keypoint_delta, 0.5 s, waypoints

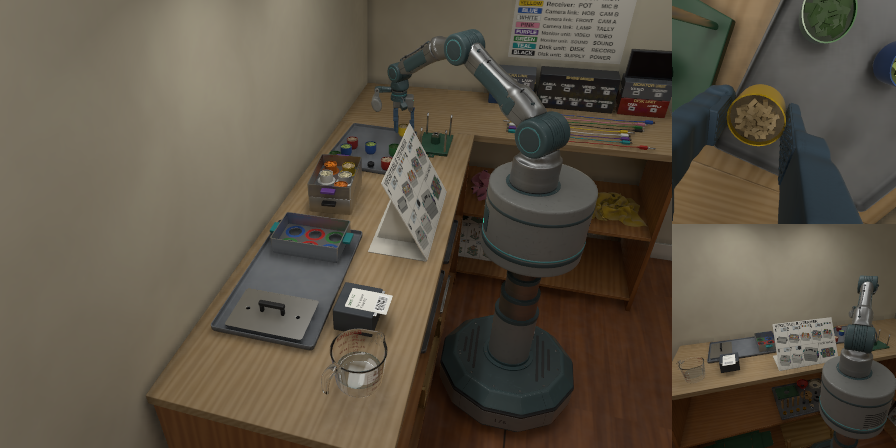R 228 1040 2159, 0 100 0, -99 0 12, 47. Base. Camera 1116, -2 58 82, 100 3 0

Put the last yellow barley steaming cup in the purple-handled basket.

R395447350495499515506499486 B500500500
